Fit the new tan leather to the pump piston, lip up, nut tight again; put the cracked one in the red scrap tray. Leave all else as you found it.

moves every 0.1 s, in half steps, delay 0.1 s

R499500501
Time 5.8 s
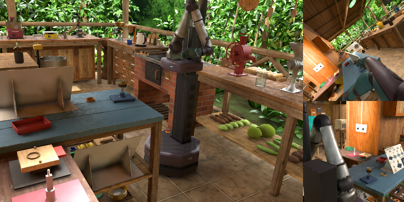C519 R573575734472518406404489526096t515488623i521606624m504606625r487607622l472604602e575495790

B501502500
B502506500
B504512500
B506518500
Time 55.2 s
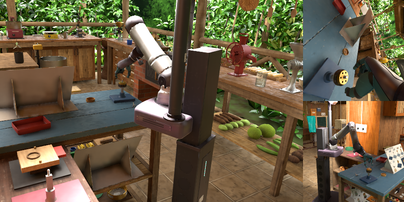C519 R456609688489592538404500472040t515509624i515585625m506543574r490540566l478539560e479521602

R501540497
R501540497t500505500i500494500
R501534497501500502500
R502526499t500505500i500494500
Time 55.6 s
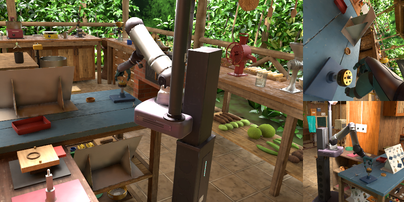C519 R456616688489592538404500472037t515511624i515582625m506543574r490540566l478539560e479523604

R502516499t500504500i500495500
Ri500495500
Rt500503500i500495500
Rt500504500i500496500
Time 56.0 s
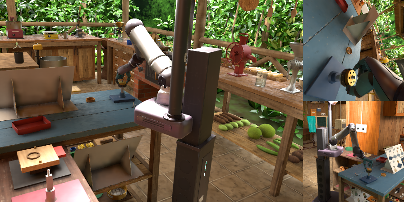C519 R456619688489592538404500472030t515515624i515576625m506543574r490540566l478539560e479524605

hold
R501498497t501512498i501488498m500500497r500501498l501501498
R501484497t502520496i503481496r500500497e495498494
R501470497t502521496i503480495m500500497r500500497l501500497
R502456499t501522496i502478495m500500497r500500497l500500497
R501450497m500500497r500500497
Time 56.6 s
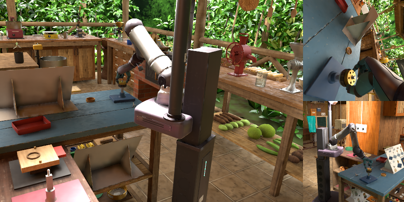C519 R456616688489592538404500472027t515517624i516574625m506543571r490540563l479539557e478523604

R503446496i502478495m500500497r500500497l500500498
R502448495500498500500t501523495m500500497r500500497l501501498
R499450480500496500500
R493456461500494500500m500500497r500501497l500501498
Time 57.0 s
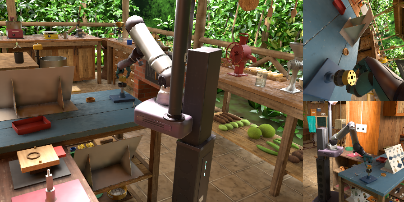C519 R456608688489592538404500472027t515517624i515574625m506543567r490540559l479540554e480519601

R487482430500492500500e491466453
R483514405500490500500e486468446
R480542391500488500500m500501498r500501499l500501498
R479558389500488500500
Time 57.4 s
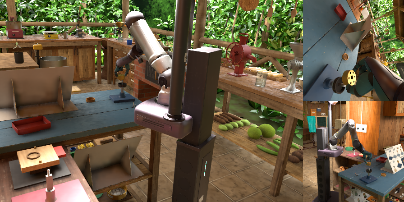C519 R453606676487592538406500467027t515517624i515574625m506543565r490541557l479541552e479513592

R481568393500488500500
R483576401499488498500m500501499r499501499e483500480
R484586412499488498500e475516495
R488592428500488500500e471528508
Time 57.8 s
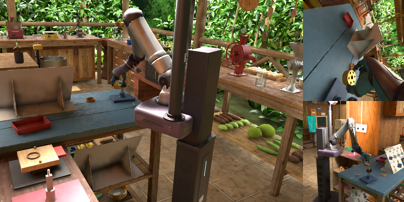C519 R450619657484592537408500460027t515517624i515574625m506545563r490542556l478542551e476512588

R492592446500490500500
R497586463500492500500
R500576478498494501500e458556524
R501564488498496501500e411592494
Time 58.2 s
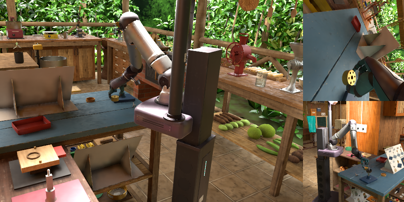C519 R448633649482592536411501455028t515517624i515574625m506545563r490542556l478542551e472517591

R500548496500496500500e405596477
R499534498t501517497i501483496r500501500e427576477
R500518500t500506499i500494499e468540490
Rt500499500i500501500r500499500e487516497
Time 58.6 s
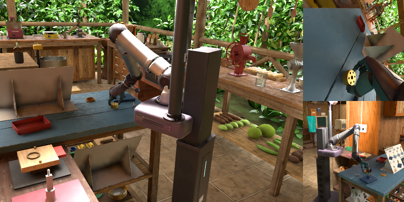C519 R448644648482592535412500453028t515517624i515574625m506545563r490543556l478542551e458533589

Rt500497500i501503500r500499500
Rt500495500i501505500
Rt500491500i500510500m500499505r500499504l500499503
Rt500494500i500508500m500498507
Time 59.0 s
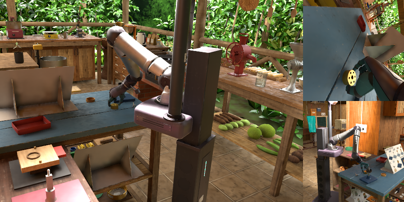C519 R448644648481592535412500453034t515513624i515579625m506545563r490542556l478542551e458533589

Rt500497500i500504500m500499508r500499507l501498506
Rm500500506l500499503
Rm500500504r500500504
Rm500500503r500500502l500500502
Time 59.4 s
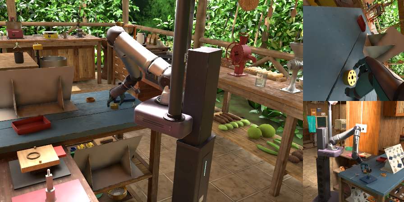C519 R448644648481592535412500453041t515508624i515585625m506544571r490540563l478540556e458533589

Rr500500502
hold
Rr500500501l501500502
R502494499t500496500i500505500
R502476499
R504454503500502500500t500496500
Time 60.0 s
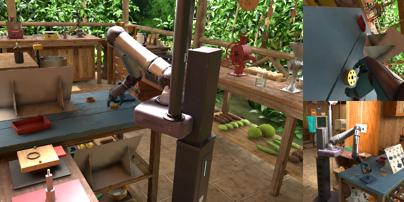C519 R448644648481592535412500453044t515506624i515587626m506544574r490540566l479539559e458532588

R507432519501506502500
R511420539501508502500e520462487
R516412566503512501500e521470498
R518408583503512501500e524476508
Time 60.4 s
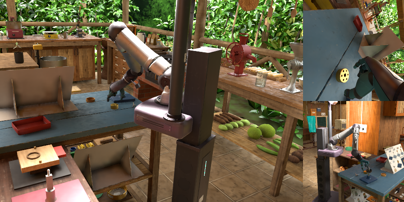C519 R449632652482591536410500456048t515504624i515590625m506544574r490540566l479539559e461525586

R521408595503514501500e527482518
R523410598501514502500e527488527
R523416598501514502500e525496532
R522422596503514501500e524500535
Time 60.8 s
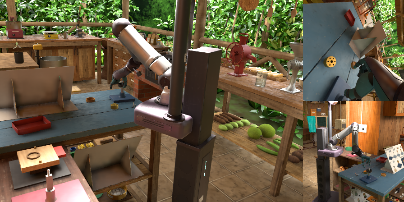C519 R452617668485591539407500463048t515504624i515590625m506544574r490540566l479539559e466523590

R521438590503512501500e522510538
R519458580502510499500
R516492562502508499500
R509518540503506501500
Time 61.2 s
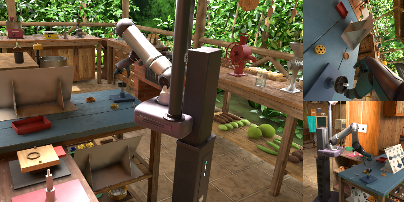C519 R455607684488591540405500470048t515504624i515590625m506544574r490540566l479539559e469525597

R506522520501504502500
hold
hold
hold
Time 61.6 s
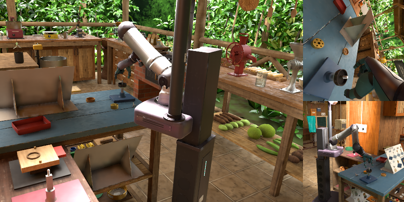C519 R456610688488591541404500472048t515504624i515590625m506544574r490540566l479539559e470527599

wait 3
R502516499
R500534500
R500548500
R500548500t500505500i500495500e490526512
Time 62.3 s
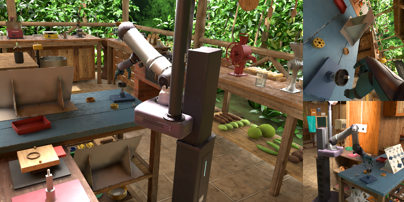C519 R456614688488591541404500472048t515504624i515590625m506544574r490540566l479539559e469529601

R501542497e489524510
R501534497i500495500
R501520497t500504500i500495500
Rt500504500i500495500
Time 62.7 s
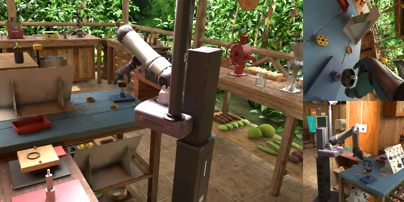C519 R456621688488591541404500472041t515508624i515584625m506544574r490540566l479539559e468533603

Rt500504500i500495500
Rt500504500i500495500
Rt500502500i500497500
R502496499t501509499i501491499m500500498r500500498l500500498
R502482499t501516498i501485498m500500497r500500497
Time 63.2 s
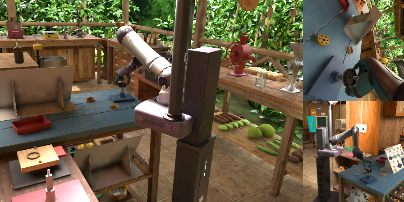C519 R456622688488591541404500472036t515511624i515580626m506544574r490540566l479539559e468533603

R502466499t501517498i501483497m500500497l501500497
R502454499t501518498i501481497m500500497r500500497
R501450497t501518498m500500497r500500497l501501498
R501450497m500500497l500500498
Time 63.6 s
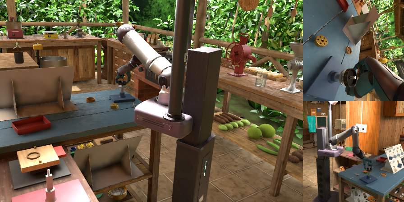C519 R456616688488591541404500472034t515512624i515579625m506544570r490540562l479540556e469529601

R497450495500498500500m500500497r500500497l500500498e500482482
R485456479500494500500
R465466457500488500500m500500497r500501497l500501498
R445484432501484502500
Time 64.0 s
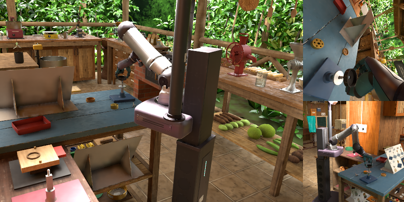C519 R454608686487590541405500470034t515512624i514579625m506544567r490540559l479540554e469525597

R428498413503480501500t501519497m500500497r500501498l500501498e473478439
R419510402503476501500e469482435
R414518398500476500500e470486437
R413520396500476500500m500501499r499501499l500501499e473488439
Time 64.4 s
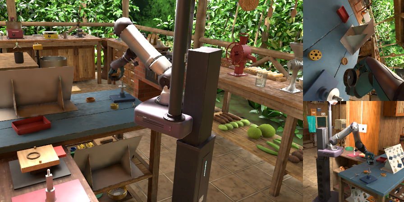C519 R441608671482590540409500458034t515513624i514579625m506544564r490541557l478541552e464522586

R414522398500474500500e474490441
R414522398501474502500e477494442
R414522398501474502500r500502499e479496446
R414522398501476502500e479498446
